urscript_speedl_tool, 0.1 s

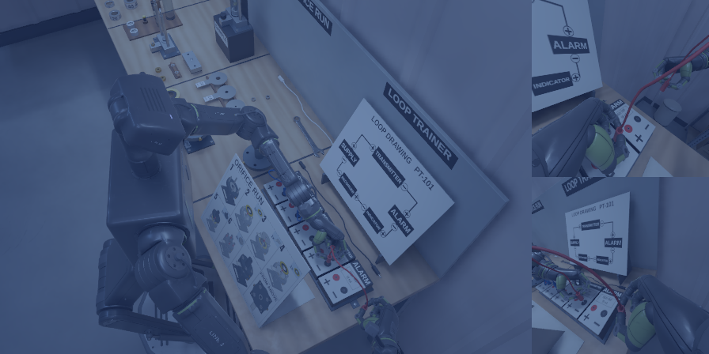R 254 1160 376, -46 67 58, 78 -1 63, 2, tips 14 34 106, 18 58 107, 6 45 62, -10 43 56, -22 42 51. L 183 1214 529, -7 66 -75, -100 -1 8, 2, tips 17 -34 106, 18 -58 108, 7 -45 62, -11 -44 55, -22 -42 51. Base. Camera 1294, 0 82 57, 100 1 0

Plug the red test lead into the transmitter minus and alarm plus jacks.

speedl(in_tool([0.000, 0.000, 0.000, 0.00, 0.00, 0.00]), a=5) # right
rq_move(255) # right
set_thumb([0.000, 0.000, 0.000]) # right
set_index([0.000, 0.000, 0.000]) # right
set_middle([0.000, 0.000, 0.000]) # right
set_ring([0.000, 0.000, 0.000]) # right
set_little([0.000, 0.000, 0.000]) # right
speedl(in_tool([-0.018, -0.005, 0.015, 0.00, 0.00, 0.00]), a=5) # left
rq_move(255) # left
set_thumb([0.000, 0.000, 0.000]) # left
set_index([0.000, 0.000, 0.000]) # left
set_middle([0.000, 0.000, 0.000]) # left
set_ring([0.000, 0.000, 0.000]) # left
set_little([0.000, 0.000, 0.000]) # left
set_base([0.000, 0.000, 0.00])
